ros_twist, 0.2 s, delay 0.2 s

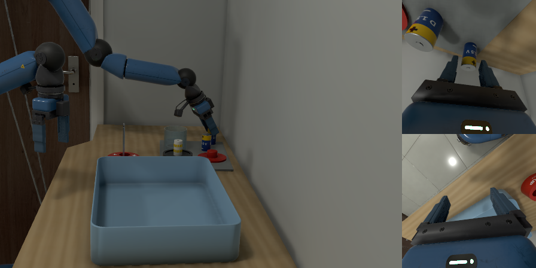R 402 -226 159, 0 0 -100, 0 100 0, 94. L 630 459 64, 39 31 -87, -63 78 0, 50. Base. Camera 1175 -1358 561, -30 92 -26, 95 32 5

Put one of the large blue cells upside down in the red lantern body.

right_twist: {linear: {x: 0.000, y: 0.000, z: 0.000}, angular: {x: 0.00, y: 0.00, z: 0.00}}
right_gripper: {position: 0.094}
left_twist: {linear: {x: 0.002, y: 0.001, z: -0.001}, angular: {x: -0.01, y: -0.02, z: 0.00}}
left_gripper: {position: 0.050}
cmd_vel: {linear: {x: 0.000, y: 0.000}, angular: {z: 0.00}}
